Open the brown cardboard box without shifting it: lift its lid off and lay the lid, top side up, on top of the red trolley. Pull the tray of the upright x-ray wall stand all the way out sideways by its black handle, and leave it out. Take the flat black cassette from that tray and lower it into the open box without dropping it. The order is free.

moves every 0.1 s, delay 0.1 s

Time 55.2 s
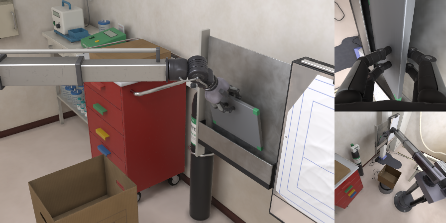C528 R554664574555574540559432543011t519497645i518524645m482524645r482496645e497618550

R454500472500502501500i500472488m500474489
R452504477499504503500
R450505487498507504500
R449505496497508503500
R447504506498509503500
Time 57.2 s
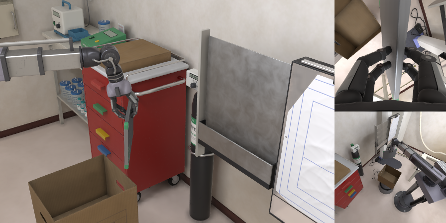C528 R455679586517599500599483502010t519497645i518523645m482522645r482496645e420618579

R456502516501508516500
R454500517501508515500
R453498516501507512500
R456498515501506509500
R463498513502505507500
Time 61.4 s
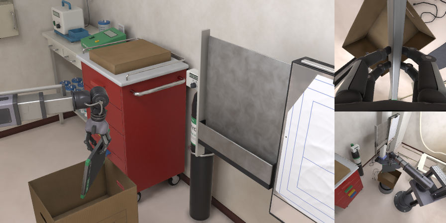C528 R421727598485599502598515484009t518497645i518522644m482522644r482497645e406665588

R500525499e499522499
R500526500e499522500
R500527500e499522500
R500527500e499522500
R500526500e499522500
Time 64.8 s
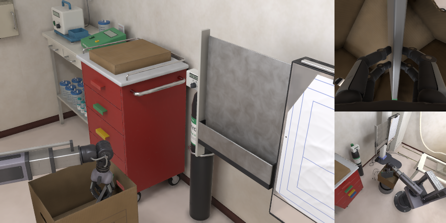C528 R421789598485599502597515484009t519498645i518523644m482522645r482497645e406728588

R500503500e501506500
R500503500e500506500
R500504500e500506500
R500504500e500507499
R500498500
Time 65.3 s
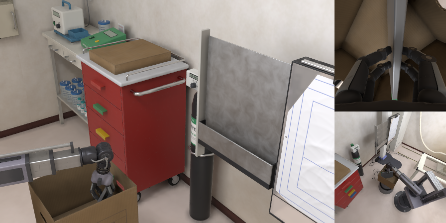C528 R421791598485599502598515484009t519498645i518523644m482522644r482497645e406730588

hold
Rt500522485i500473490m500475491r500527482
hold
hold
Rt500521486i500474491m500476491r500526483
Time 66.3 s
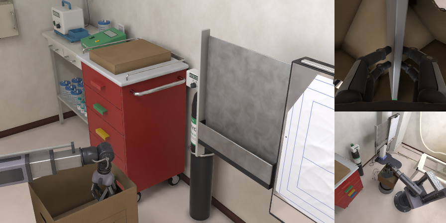C528 R422791597485599502597515484013t519496645i518525645m482524645r482495645e407730588

R505500499t500498499i500503500m500503500r500498499
R505500499t500484500i500510501m500510501r500484500
R505500499t499473500i500516501m500515501r500473500
R504500500t499474500i500516501m500516501r500476501
R504500500t500487501i500510501m500510501r500486501
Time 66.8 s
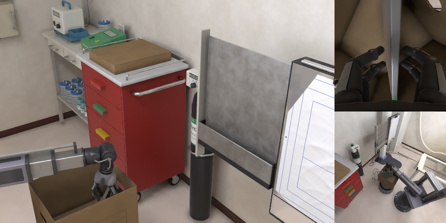C528 R424791597485599502597515484045t519475646i518536646m482535646r482477646e409731588

R504500499i500503500m500503500
R504500499t500501501i500499500m500499500
Ri500497500m500497500
Ri500496500m500496500
Ri500495500m500495500
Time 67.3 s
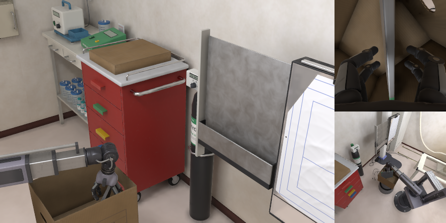C528 R426791597485599502597515484057t518468647i518541647m482540647r482468647e411731588

Ri500495500m500495500
Ri500495500m500495500
R500497500i500495500m500495500e500497500
R500492500i500496500m500497500e500492500
R500485500e500485500
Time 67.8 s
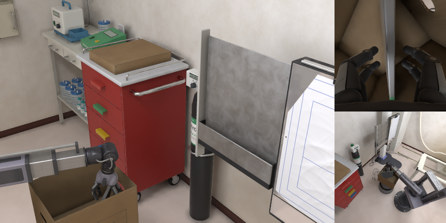C528 R426791597485599502597515484050t518468647i518534647m482533647r482468647e411730588

R500480500e500480500
R500475500e501478500
R500472500e502478500
R500472500e502478500
R500471500e501477500
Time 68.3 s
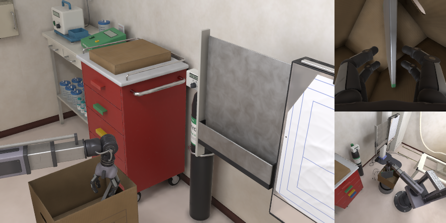C528 R426779597484599503597516484048t518468647i518533647m482533647r482468647e412720588

R500472500e500478500
R500471500e501478500
R500472500e500478500
R500472500e500478500
R500471500e500478500
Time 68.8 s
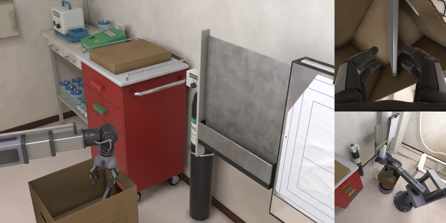C528 R426767597484599503597516484048t518468647i518533647m482533647r482468647e412707588

R500472500e500478500
R500472500e500478500
R500471500e500477500
R500472500e500478500
R500472500e500478500
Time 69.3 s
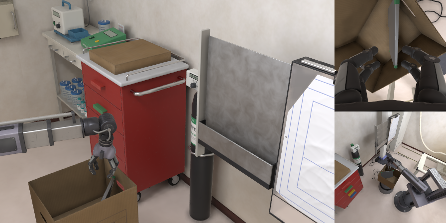C528 R426754597484599503597516484048t518468647i518533647m482533647r482468647e412695588

R500474500e499478500
R500478500e498478500
R500484500e498484500
R500492500e499492500
hold
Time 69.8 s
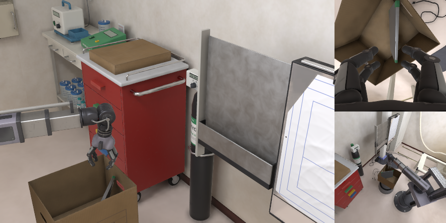C528 R426744597485599502597515484048t518468647i518533647m482533647r482468647e411683588

hold
hold
hold
hold
hold
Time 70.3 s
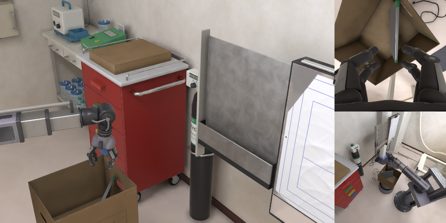C528 R426744597485599502597515484048t518468647i518533647m482533647r482468647e411683588

hold
hold
hold
hold
hold
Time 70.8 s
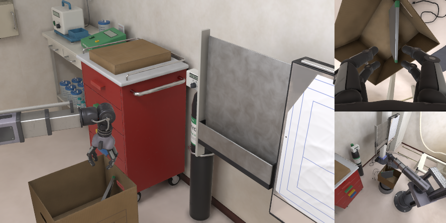C528 R426744597485599502597515484048t518468647i518533647m482533647r482468647e411683588

done
